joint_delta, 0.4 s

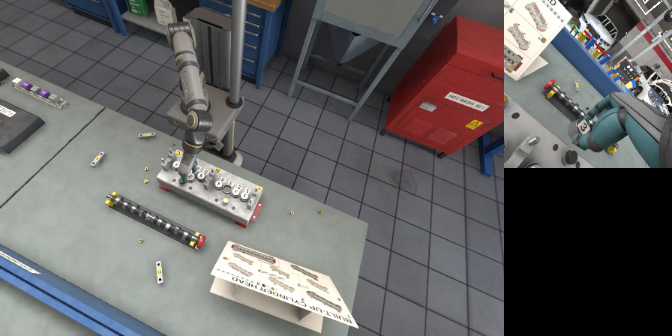R joints -18 10 22 101 -40 48 64, 468 237 214, 1 0 -100, 100 -7 1, 15, tips 13 19 105, 12 57 105, 6 37 53. Torso joints 563. Base. Camera 757 521 990, -47 -11 -87, -41 91 10

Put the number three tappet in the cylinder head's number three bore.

R441538550496490447448485t501511498i502489497m500500500 B500500500
